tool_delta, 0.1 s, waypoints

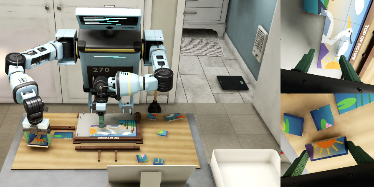R -439 1121 1310, 0 100 -1, 100 0 -7, 95. L -153 1113 1461, 1 99 -16, 2 -16 -99, 62. Base. Camera 1173, 2 54 84, 100 -4 0

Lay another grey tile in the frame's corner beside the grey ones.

R512518484500500515496 L534492484502499512533 B500500500
